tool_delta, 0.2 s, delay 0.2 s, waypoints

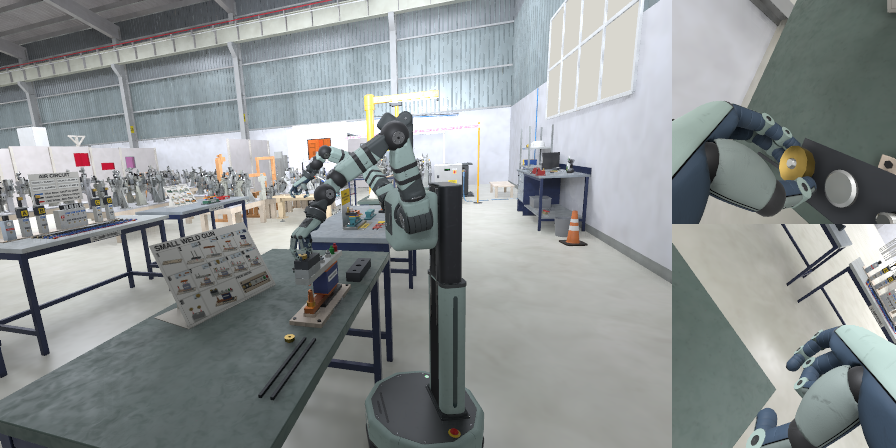R -199 204 1800, 0 100 0, -99 0 15, 26, tips 13 13 91, 13 66 91, 5 37 62, -8 34 55. L -120 293 1036, -1 100 0, 70 1 72, 22, tips 13 -22 104, 20 -57 105, 5 -56 104, -8 -34 49. Base. Camera 518, -1 19 98, 100 6 0

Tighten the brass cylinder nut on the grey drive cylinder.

R499501501500500500501t500500500i499500501m500500500r500500500 L500500500500500544486t500490498i499507498m500505499r500500499 B499500500
